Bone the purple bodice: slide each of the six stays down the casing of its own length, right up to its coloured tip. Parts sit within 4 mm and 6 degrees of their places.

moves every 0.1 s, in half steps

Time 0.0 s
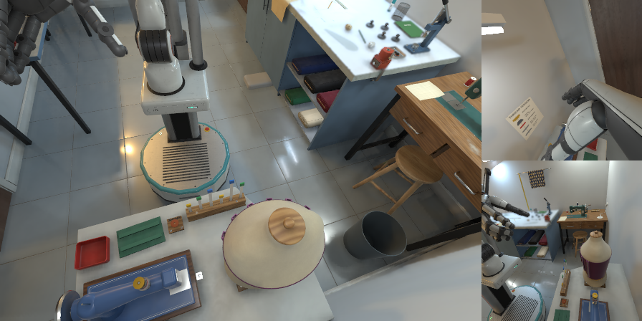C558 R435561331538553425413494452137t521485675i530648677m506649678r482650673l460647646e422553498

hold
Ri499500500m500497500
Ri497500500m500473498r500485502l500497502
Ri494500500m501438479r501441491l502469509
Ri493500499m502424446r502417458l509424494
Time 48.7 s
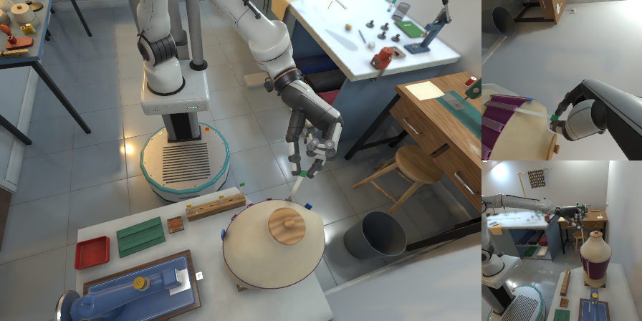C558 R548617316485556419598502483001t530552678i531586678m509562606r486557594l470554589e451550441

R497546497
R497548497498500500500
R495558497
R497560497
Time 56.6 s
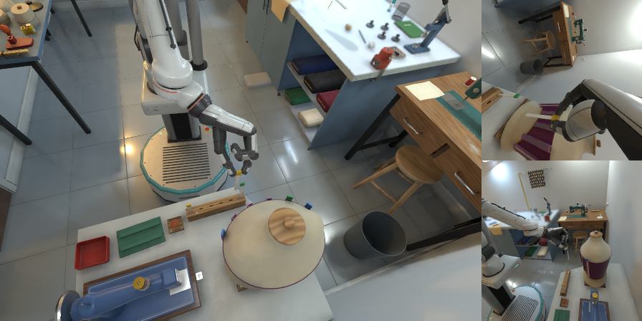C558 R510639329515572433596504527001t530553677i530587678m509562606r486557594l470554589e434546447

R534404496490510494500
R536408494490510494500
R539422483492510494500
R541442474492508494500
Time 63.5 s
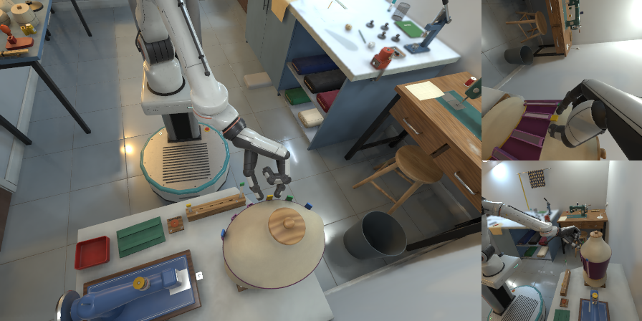C558 R532646314514567427598499518014t530542677i530593678m509562606r486557594l470554589e445552431

R490484521
R480474539500498500500
R453486546501494504500
R425516538504492507500
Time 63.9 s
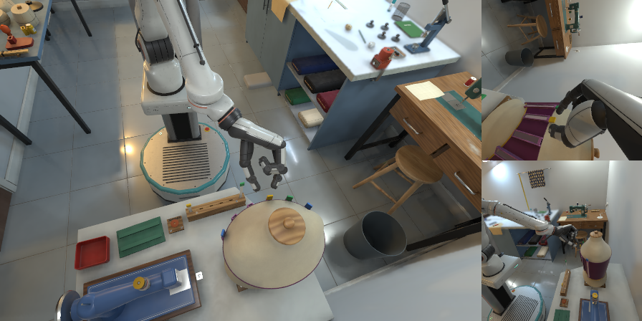C558 R527643320515567427598500521014t530542677i530593678m509562606r486557594l470554589e441549438

R409542525506490509500
R406552518506490509500
R405560514506492507500
R405560514508492506500
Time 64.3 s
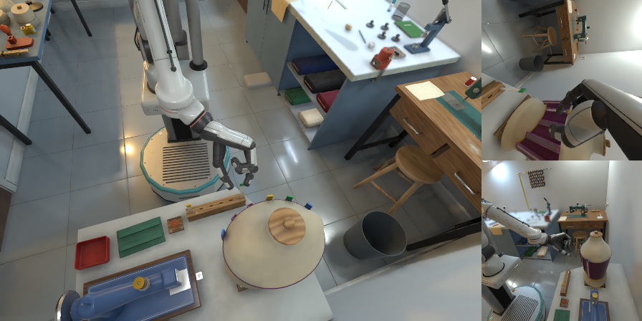C558 R510652324517569430596504527014t530542677i530593678m509562606r486557594l470554589e436548439

R403560514508494506500
R405558514507494505500
R405560514509494502500
R404562512508496500500
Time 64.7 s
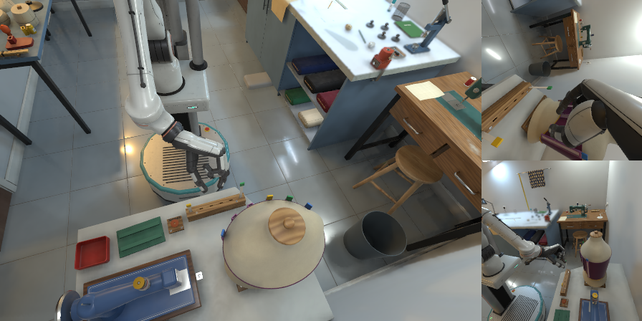C558 R491664327519573434594505533014t530542677i530593678m509562606r486557594l470554589e433549435

R408560511508498498500
R412560510508498498500
R427560502506498499500
R445558492504500499500
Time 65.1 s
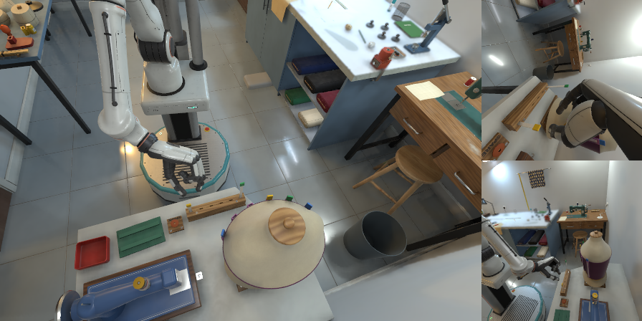C558 R471678329524575438593500536014t530542677i530593678m509562606r486557594l470554589e427553425

R471554482
R492546475
R506536474
R508528480500500500500
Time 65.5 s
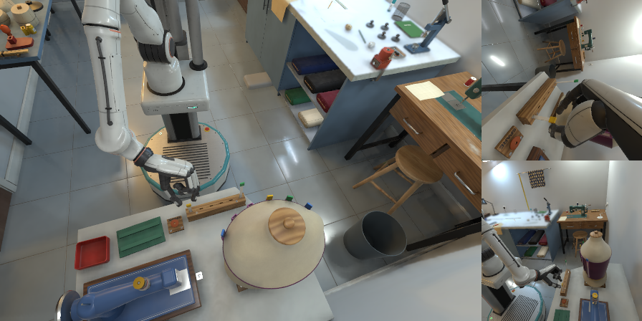C558 R468689324524576439593500536014t530542677i530593678m509562606r486557594l470554589e426558415

R504516489
hold
hold
hold
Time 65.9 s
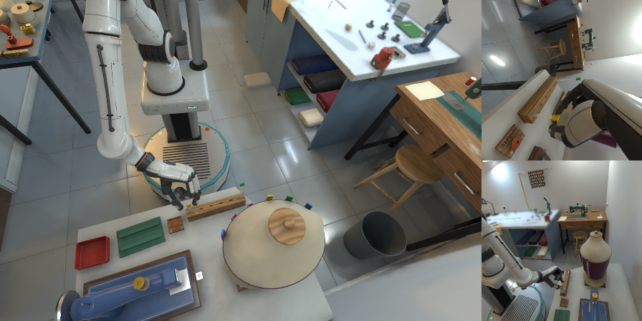C558 R468691323524576439593499536014t530542677i530593678m509562606r486557594l470554589e426560412

R500498502
hold
R500498502
R502498502
hold
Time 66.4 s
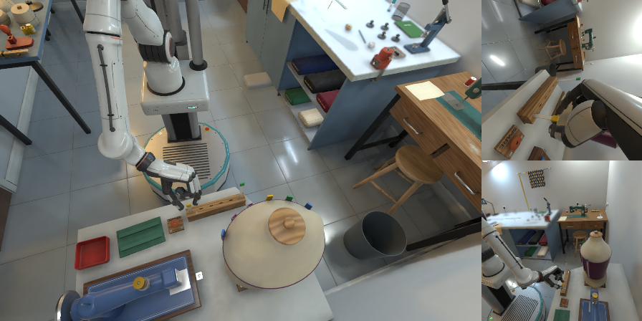C558 R469691322524576439593499536014t530542677i530593678m509562606r486557594l470554589e426560412

hold
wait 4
Rt499504501i501496500
hold
Rt499505501i500496500
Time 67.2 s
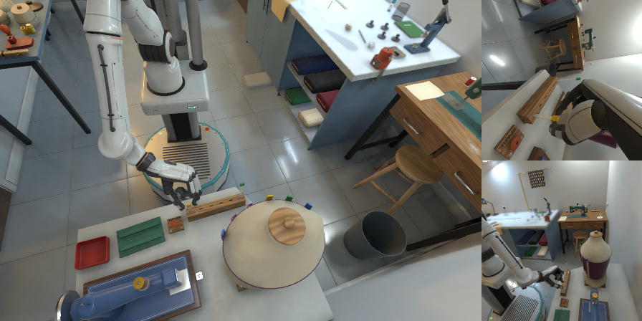C558 R469691322524576439593499536009t529546678i531590678m509562606r486557594l470554589e426560412

Rt500508499i500495499
Ri500495499
Ri500495499
Rt501505499i500495499
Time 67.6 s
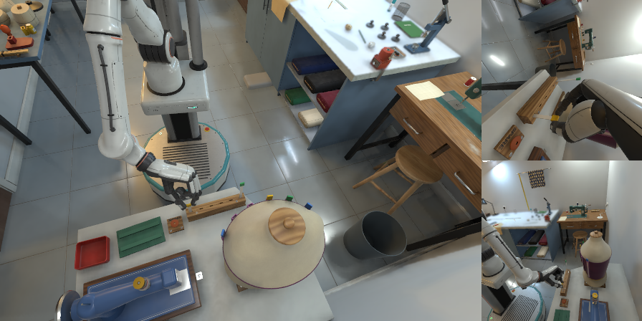C558 R469691322524576439593499536002t529551677i531586677m509562606r486557594l470554589e426560412

Rt502508499
Ri499496499
Rt502509498
Rt502509498
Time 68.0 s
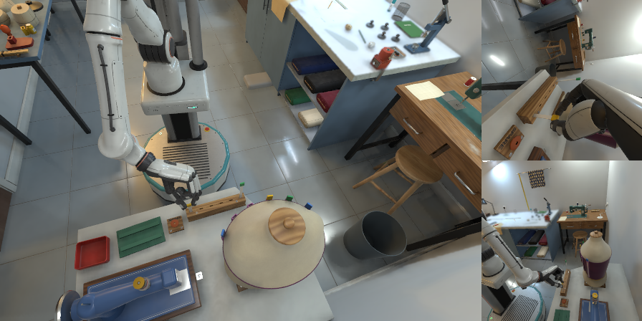C558 R469691322524576439593499536000t530553677i531587678m509562606r486557594l470554589e426560412

Rt502507498
R498496502
R498474502
R500448500
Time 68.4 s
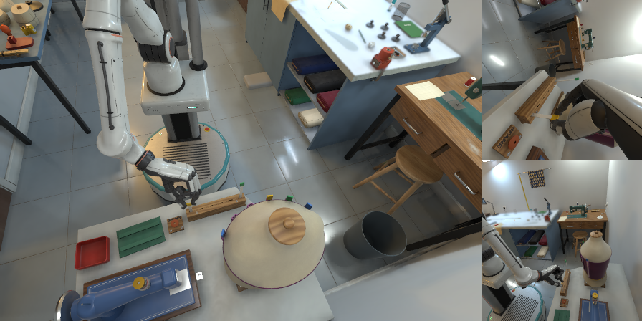C558 R469688322524576439593499536000t530553677i531587678m509562606r486557594l470554589e426559414

R504424499
R512414499
R524406499498498498500
R534406496495494497500
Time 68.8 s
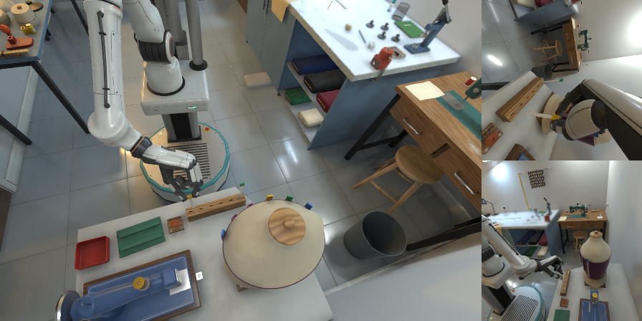C558 R472669322525575439593499537000t531553677i531587678m509562606r486557594l470554589e428553424

R542406495495494497500
R548404493495492495500
R550404495495492495500
R548404495493492495500
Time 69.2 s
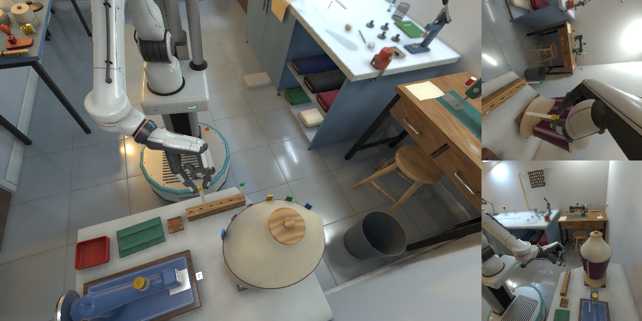C558 R483649320530572437591499542000t531553677i531587678m509562606r486557594l470554589e430550433

R548406495493494495500
R548404495493494495500
R550406495493492497500
R551410490495492497500
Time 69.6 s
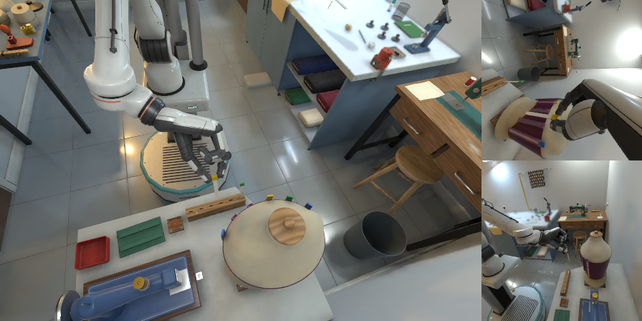C558 R494628319534569436589500546000t531553677i531587678m509562606r486557594l470554589e431548439

R554426484495494495500
R555448479495496495500
R548478475
R538502477
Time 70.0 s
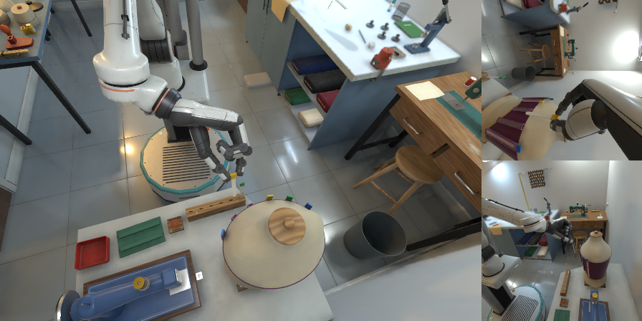C558 R505619314536567435588499548000t531553677i531587678m509562606r486557594l470554589e434549436

R519508485
hold
hold
hold
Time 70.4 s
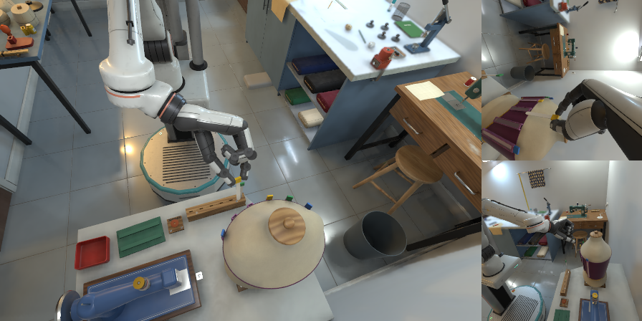C558 R507621312537566435588499548000t531553677i531587678m509562606r486557594l470554589e435550433

hold
hold
R497500503
hold
R496498501
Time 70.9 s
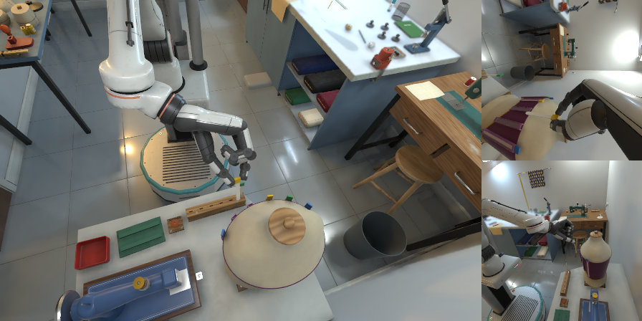C558 R507621312537566435588499548000t531553677i531587678m509562606r486557594l470554589e434550433

hold
hold
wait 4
R513500501
R526502498
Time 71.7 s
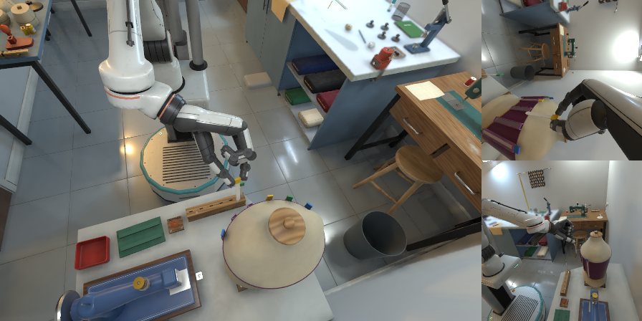C558 R507621312537566435588499548000t531553677i531587678m509562606r486557594l470554589e435550433

R528502498
R524502497
R516500498
R510500500
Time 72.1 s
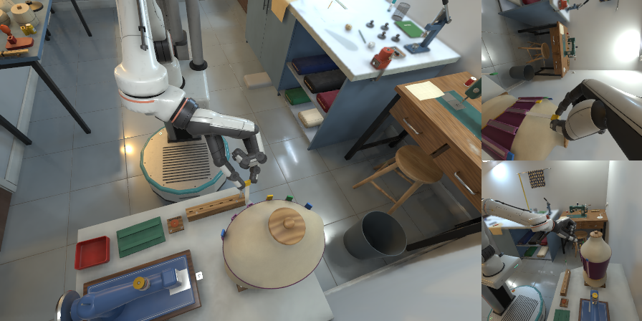C558 R514622311537567435588499548000t531553677i531587678m509562606r486557594l470554589e437551431

R506500501
R504502499
R504502499
R504502499
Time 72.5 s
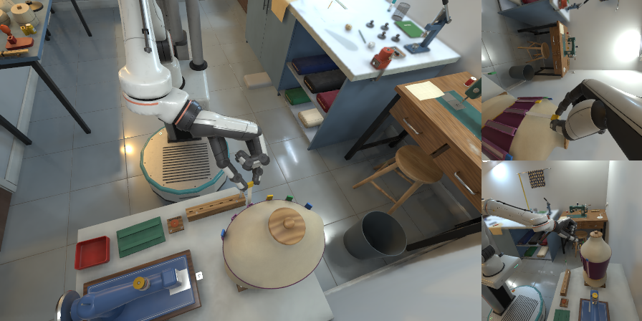C558 R515623310537567435588499548000t531553677i531587678m509562606r486557594l470554589e437551430

R504502499
R504502499
R502502500
R502502500
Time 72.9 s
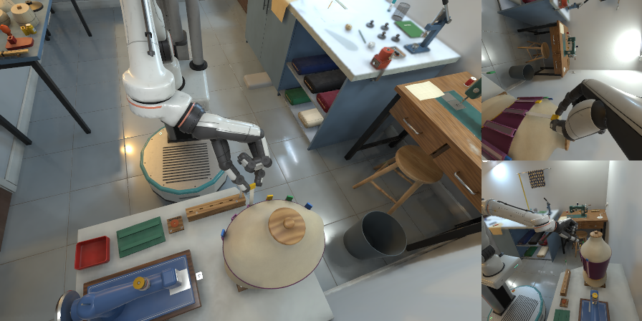C558 R516624310537566435588499548000t531553677i531587678m509562606r486557594l470554589e438552429

R498504500
R496506501
hold
hold
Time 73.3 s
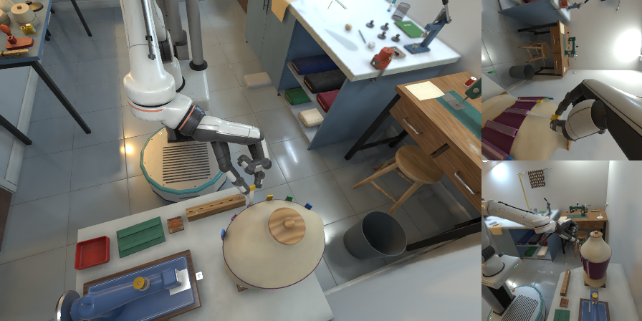C558 R516625309537566435588499548000t531553677i531587678m509562606r486557594l470554589e438552428

hold
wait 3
R499514504498498500500
R501534504496498501500
R500550502496500501500
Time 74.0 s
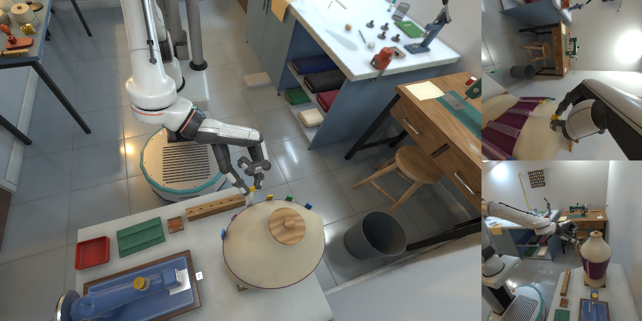C558 R517629310537566434587500549000t531553677i531587678m509562606r486557594l470554589e438552428

R500556502496500501500
R500560500
R502560498
R500550500
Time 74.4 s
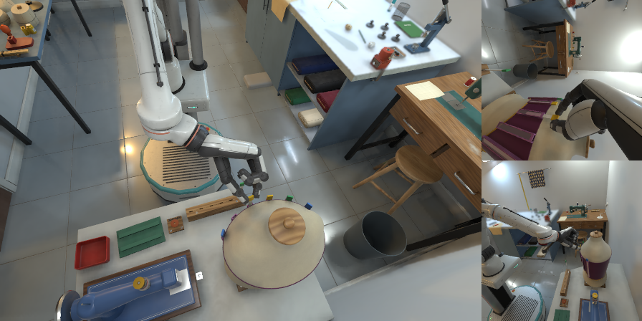C558 R517642309537565433587501549000t530553677i531587678m509562606r486557594l470554589e440554424

R498530502
R497512503
hold
hold
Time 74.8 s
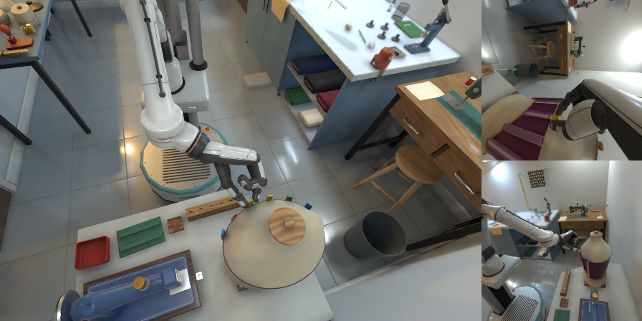C558 R518646309537565433587501549000t530553677i531587678m509562606r486557594l470554589e440555422

hold
Rt506496499i500503500
Rt508497499
Rt508497499i499503500
R498496502t500494500i499503500
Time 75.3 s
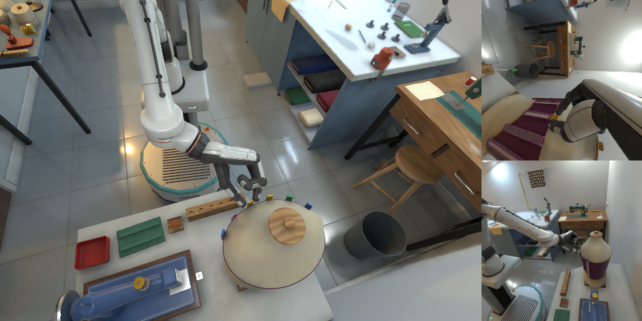C558 R517646309537565433587501549004t537551677i530590678m509562606r486557594l470554589e440555422

Rt495493500i500503500
Rt493493501
Rt494496501i500501500
hold
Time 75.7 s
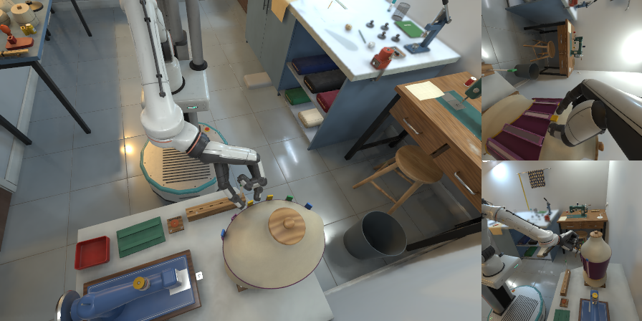C558 R517646309537565433587501549014t531543677i530593678m509562606r486557594l470554589e440555422

hold
R489484523
R480476546
R479496568504506499500
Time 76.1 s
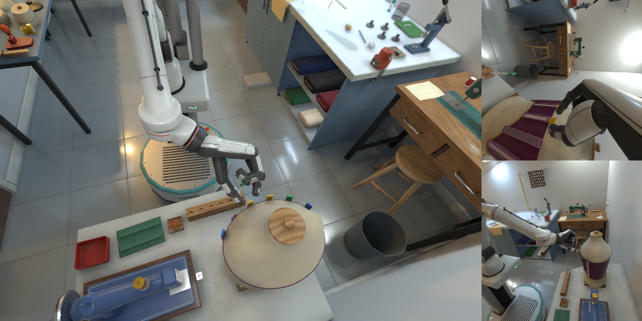C558 R516644313537565433587501549015t530542678i530593678m509562606r486557594l470554589e438553427

R482532582508510498500
R491558584510510500500
R494570583511510502500
R498574580511510502500
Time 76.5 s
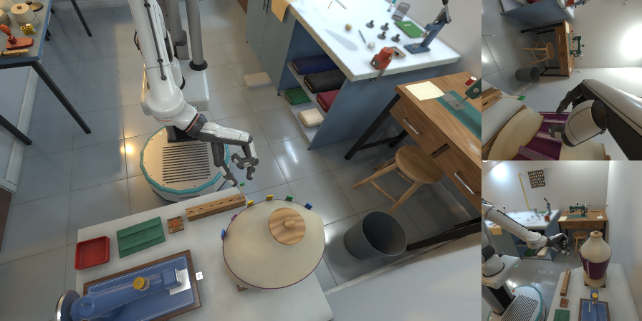C558 R513654331532569435591498542015t530542678i530593678m509562606r486557594l470554589e437549437

R497576577509510504500
R500574562508508506500
R502572543508504506500
R505562513505502505500
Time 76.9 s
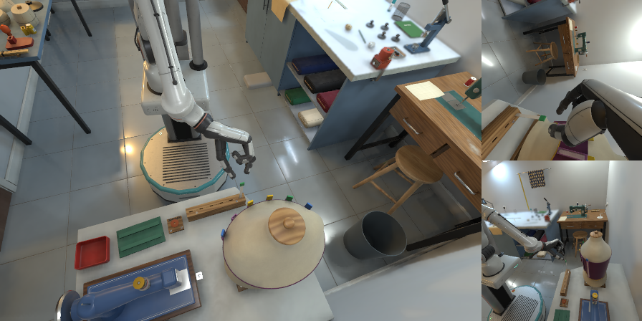C558 R512671344525573437593499536015t530542678i530593678m509562606r486557594l470554589e438549438

R510552490
R511538475
R507532476
R503514485
